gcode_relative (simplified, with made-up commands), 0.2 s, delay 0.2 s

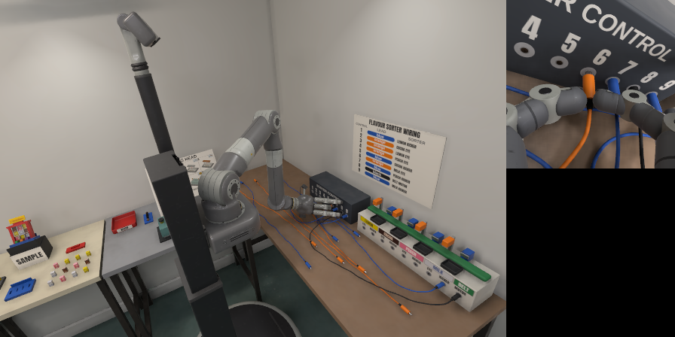R 612 79 43, 89 -28 -36, -9 -88 47, 5, tips 0 -16 158, 30 95 176, 0 12 160, -30 95 176. Base. Camera -148 -779 882, 36 82 -45, 88 -46 -14

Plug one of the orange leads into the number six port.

G91 G1 X1.2 Y-0.1 Z0.1 A0.0 B0.0 C0.0 S0.0
